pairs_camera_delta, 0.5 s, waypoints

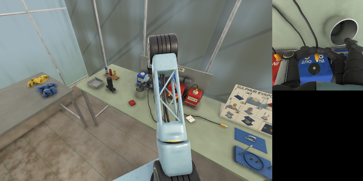R 133 -20 1158, 0 66 75, -81 -44 38, 0, tips 0 -13 158, 30 94 177, 0 5 161, -30 94 176. Base. Head -23 41. Camera 1704, 0 -76 -65

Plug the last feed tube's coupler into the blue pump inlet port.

position x=-21 y=-25 z=+33 rotation rx=-1.2 ry=+2.5 rz=+7.8 thumb thumb_x=+0 thumb_y=+11 thumb_z=-7 index index_x=+0 index_y=+0 index_z=+0 middle middle_x=+0 middle_y=-19 middle_z=-13 ring ring_x=+0 ring_y=+0 ring_z=+0 | base forward=+0 left=+0 turn_left=+0.0
